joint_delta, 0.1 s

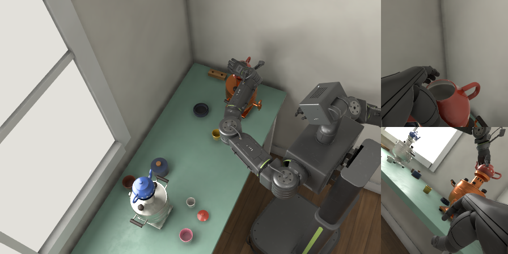R joints -51 39 23 108 130 -44 -96, 289 -329 67, 36 42 -83, 68 49 54, 19, tips 13 17 104, 13 62 105, 5 36 63, -9 34 55, -18 33 50. L joints 86 -6 -87 70 36 -55 108, 600 -235 329, 19 -60 -78, -98 -10 -17, 81, tips 13 26 94, 17 -104 94, 3 -105 95, -11 -105 93, -24 -99 77. Torso joints 758. Base. Camera -131 777 1748, 42 -35 -84, -74 -67 -9

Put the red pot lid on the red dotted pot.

R500500500500500500500501t500500500i500500500m500500500l500500500 L499500499505497497504500t500500500i500500500m500500500r500500499l500499498 B500500500
